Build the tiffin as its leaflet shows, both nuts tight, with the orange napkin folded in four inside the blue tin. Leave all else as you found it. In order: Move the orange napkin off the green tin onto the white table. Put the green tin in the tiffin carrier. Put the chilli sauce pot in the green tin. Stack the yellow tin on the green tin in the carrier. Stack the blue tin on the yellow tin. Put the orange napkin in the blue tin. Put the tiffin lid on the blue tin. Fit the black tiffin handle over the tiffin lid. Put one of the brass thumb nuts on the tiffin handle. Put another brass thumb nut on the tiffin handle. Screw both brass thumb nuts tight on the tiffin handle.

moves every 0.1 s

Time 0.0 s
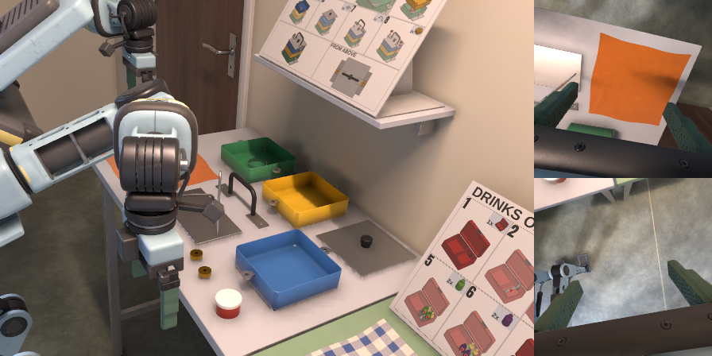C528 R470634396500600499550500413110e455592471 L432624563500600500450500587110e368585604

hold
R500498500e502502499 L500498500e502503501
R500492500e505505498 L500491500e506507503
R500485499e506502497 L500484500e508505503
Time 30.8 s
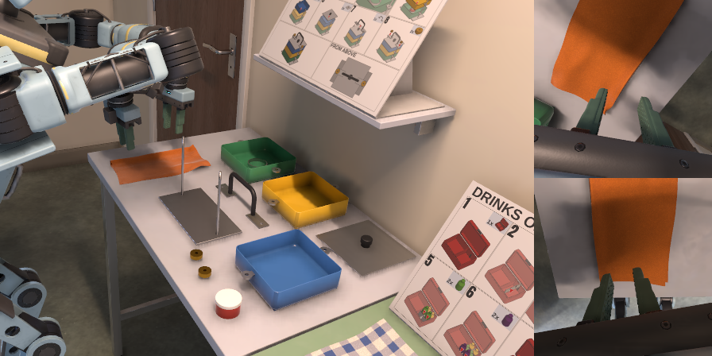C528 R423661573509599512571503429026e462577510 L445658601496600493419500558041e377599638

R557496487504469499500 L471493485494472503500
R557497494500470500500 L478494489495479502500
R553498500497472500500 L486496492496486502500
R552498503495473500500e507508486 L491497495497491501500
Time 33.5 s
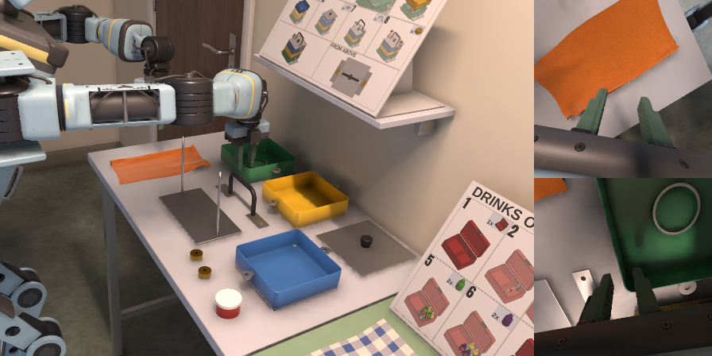C528 R501669569500600500585500553026e470598501 L433655596496599483403500525040e369599644

R500521500
R499520500500500499474
R500512500
R500504500
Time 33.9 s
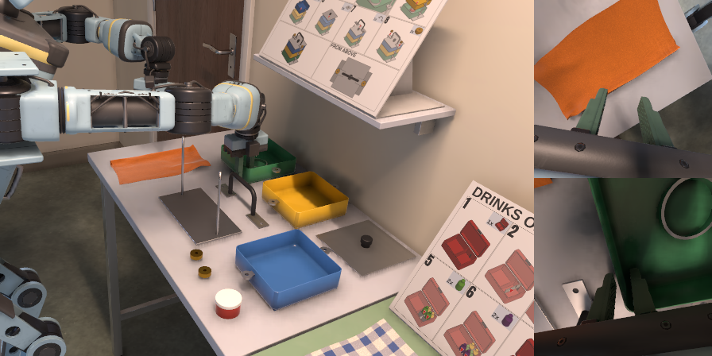C528 R501677569501600500585500553013e469602502 L433655596496599483403500525040e369599644

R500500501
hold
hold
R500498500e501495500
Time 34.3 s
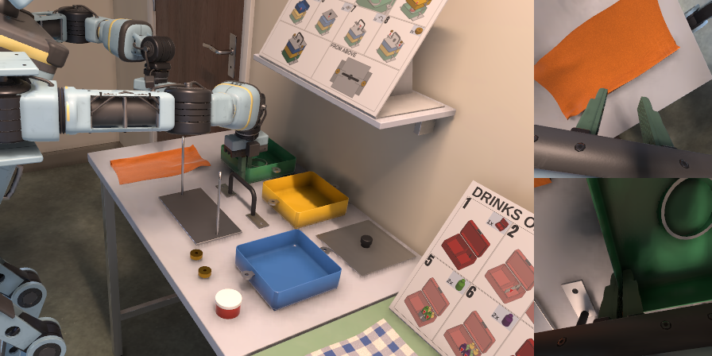C528 R501677569500600499585500553003e469602502 L433655596496599483403500525040e369599644

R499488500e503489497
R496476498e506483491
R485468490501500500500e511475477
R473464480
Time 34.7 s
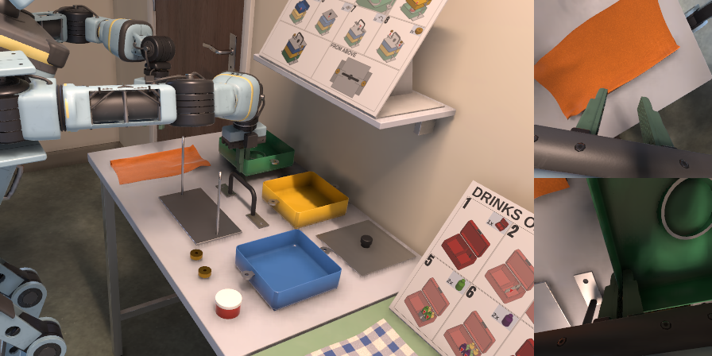C528 R498669568501600499585500553003e471595498 L434655596496599483403500525040e369599644

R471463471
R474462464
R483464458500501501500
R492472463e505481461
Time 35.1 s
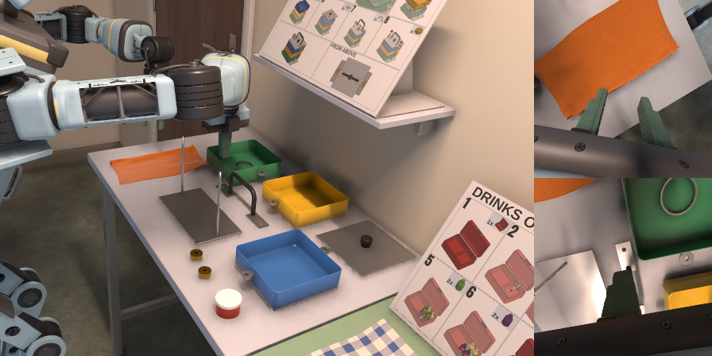C528 R486652553501600500585499553000e476584478 L433655596496599483403500525040e369599644

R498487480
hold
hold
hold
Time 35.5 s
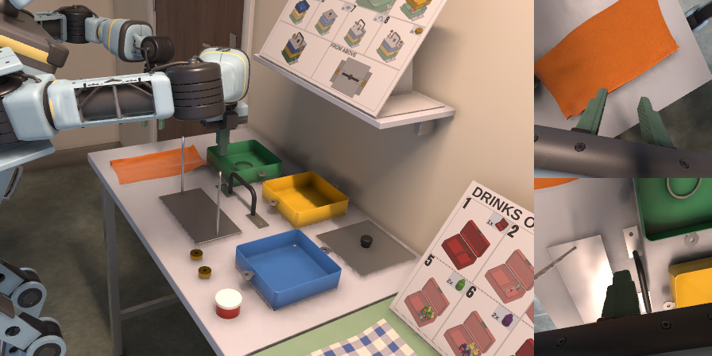C528 R486649548500600500585500552000e476581473 L433655596496599483403500525040e369599644

hold
R502508508500500500510
R504516517501500499526
R505524525
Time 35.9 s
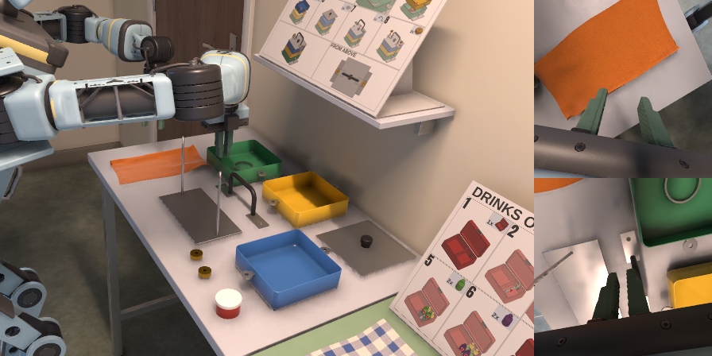C528 R487652552501600501585499552019e476583477 L433655596496599484403500525040e369599644

R507527528500501500500
R507523525
R506515519500501501500
R503506510
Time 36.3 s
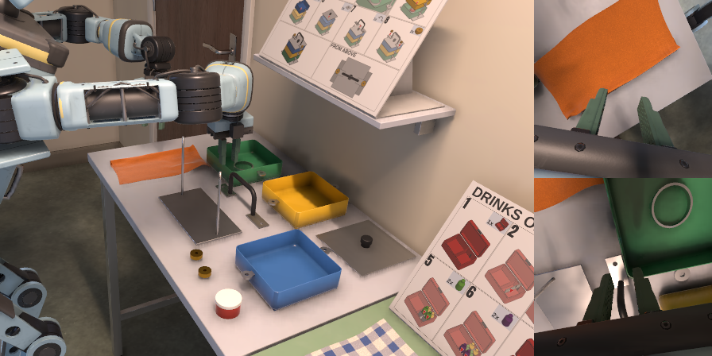C528 R490662562500600500586500551026e474590489 L433655596496599484403500525040e369599644

R501502503500500500500
hold
hold
R500510500
